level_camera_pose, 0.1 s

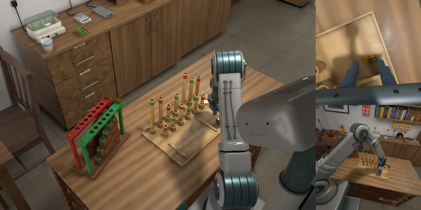R 295 1062 1031, 12 99 6, 47 -1 -88, 40. Base. Camera 1119, 0 69 72, 100 0 0
R574765508512599506547499412040 B500500500

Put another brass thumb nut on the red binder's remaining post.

R575766508495600498547500412040
